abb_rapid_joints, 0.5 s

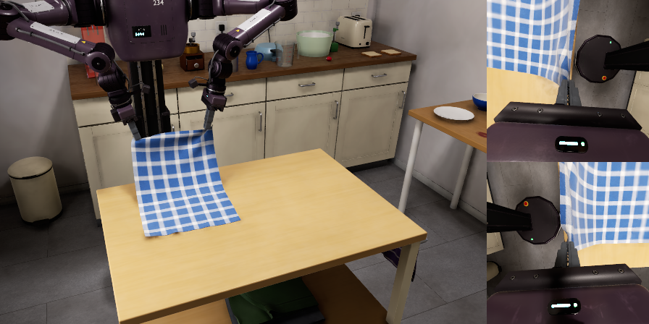R joints 96 51 -119 126 -54 -6 69, 353 -121 1008, 0 25 -97, 100 1 0, 2. L joints 96 53 -119 126 -54 -6 68, 353 127 1007, 1 -26 -96, -100 -1 0, 2. Torso joints 880. Base. Camera 1693 -272 1597, -82 33 -47, 37 93 0
T_ROB_R: MoveAbsJ [96.3,50.6,-119.1,125.6,-53.7,-5.6,69.5], vmax, fine, tool0;
T_ROB_R: g_MoveTo 1.9;
T_ROB_L: MoveAbsJ [95.5,52.8,-118.6,125.9,-53.5,-6.2,68.3], vmax, fine, tool0;
T_ROB_L: g_MoveTo 1.6;
Set_torso [879.6];
Set_base [0.0,0.0,0.0];

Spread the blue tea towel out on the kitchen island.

T_ROB_R: MoveAbsJ [98.5,56.3,-118.8,133.0,-56.5,-6.6,71.0], vmax, fine, tool0;
T_ROB_R: g_MoveTo 1.3;
T_ROB_L: MoveAbsJ [96.7,53.0,-116.7,132.9,-56.4,-7.3,74.6], vmax, fine, tool0;
Set_base [0.2,0.2,0.0];
